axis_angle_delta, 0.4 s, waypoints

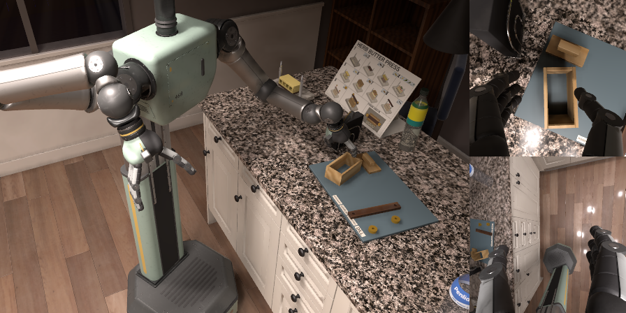R 381 -386 451, 43 8 -90, -38 -89 -26, 126, tips 0 -75 145, 23 74 147, 0 74 147, -23 74 147. L 522 432 122, 12 46 -88, 96 -28 -1, 88, tips 0 53 145, 23 -52 147, 0 -52 147, -23 -52 147. Base. Camera 977 -928 1187, -45 63 -63, 81 59 1

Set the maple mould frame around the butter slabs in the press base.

right position: 0.0 0.0 0.0; rotation: 0.40 -0.87 0.29 0.1; index: 0.0 0.0 0.0; middle: 0.0 0.0 0.0
left position: 2.4 -1.2 -0.4; rotation: -0.04 -0.31 0.95 4.5; gripper: 8.9; thumb: 0.0 0.0 0.0; index: 0.0 0.0 0.0; middle: 0.0 0.0 0.0; ring: 0.0 -0.1 0.0
base: 0.0 0.0 0.0
